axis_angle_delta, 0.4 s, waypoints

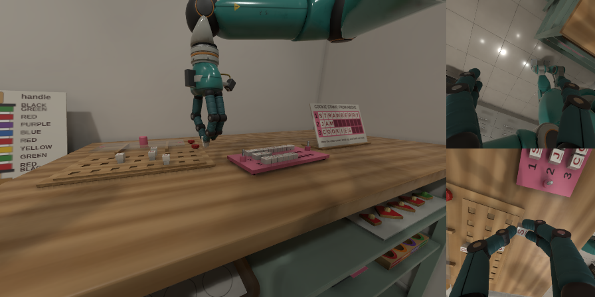R 436 -292 84, 0 1 -100, -100 9 0, 11, tips 0 -15 145, 12 11 145, -12 15 147. L 289 332 258, 0 0 -100, 0 -100 0, 126, tips 0 75 145, 12 -74 147, -12 -74 147. Base. Head -46 14. Camera 163 -67 136, 68 -70 -24, -72 -70 0

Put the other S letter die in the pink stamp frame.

right position: -8.7 -11.8 -0.1; rotation: -0.07 0.24 0.97 3.6; gripper: 0.0; thumb: 0.0 0.4 -0.1; index: 0.0 0.0 0.0; middle: 0.0 -0.6 -0.2
left position: 0.0 0.0 0.0; rotation: 1.00 0.00 -0.09 0.1
